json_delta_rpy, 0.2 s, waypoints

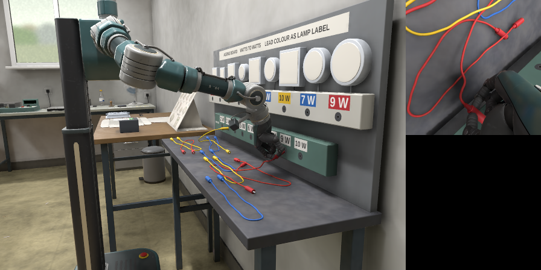R 562 -449 847, 62 -39 -68, -6 84 -54, 0, tips 18 36 105, 18 57 108, 7 45 62, -10 43 56, -22 42 51. Base. Camera 125 -1269 1085, 22 96 -18, 97 -23 -3

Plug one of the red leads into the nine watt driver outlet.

{"arm": {"position": {"x": 1.2, "y": 3.9, "z": 5.0}, "rotation": {"roll": 0.0, "pitch": -0.1, "yaw": 0.0}, "thumb": {"thumb_x": 1.0, "thumb_y": 14.0, "thumb_z": -8.0}, "index": {"index_x": 3.0, "index_y": -14.0, "index_z": -9.0}, "middle": {"middle_x": 0.0, "middle_y": -0.1, "middle_z": 0.0}, "ring": {"ring_x": -0.1, "ring_y": 0.1, "ring_z": 0.1}, "little": {"little_x": -0.2, "little_y": -0.2, "little_z": 0.2}}, "base": {"forward": 0.1, "left": 0.0, "turn_left": 0.0}}
